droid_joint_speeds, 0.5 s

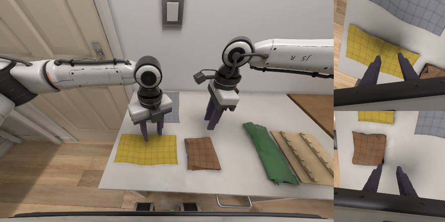R joints 107 41 -105 106 -73 85 -26, 415 -171 894, -10 1 -99, 99 -3 -10, 40. L joints 92 22 -91 106 97 -92 -67, 375 57 864, -9 5 -99, 49 -87 -9, 48. Torso joints 292. Base. Head 0 48. Camera 148 0 1259, 67 0 -74, 0 -100 0

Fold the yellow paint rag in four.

[0.10, 0.30, -0.06, 0.18, -0.13, -0.02, -0.12, 0.68, -0.02, -0.25, 0.00, 0.05, -0.14, 0.05, -0.37, 0.62, 0.000, 0.000, 0.000, 0.000, 0.00, 0.00]
